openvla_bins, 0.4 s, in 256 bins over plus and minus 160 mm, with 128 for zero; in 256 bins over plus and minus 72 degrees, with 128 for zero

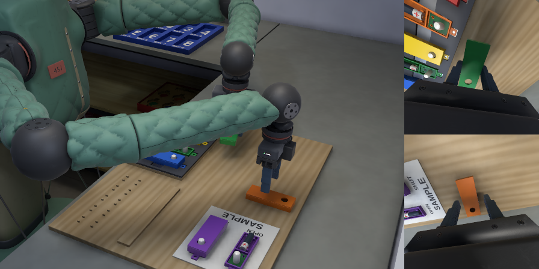R 162 110 1204, -4 86 51, 43 -44 79, 55. L 80 -13 1383, -4 86 51, 97 15 -17, 42. Camera 1579, 4 -86 -50

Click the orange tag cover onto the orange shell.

130 134 126 128 129 129 127 64 130 118 130 69 93 71
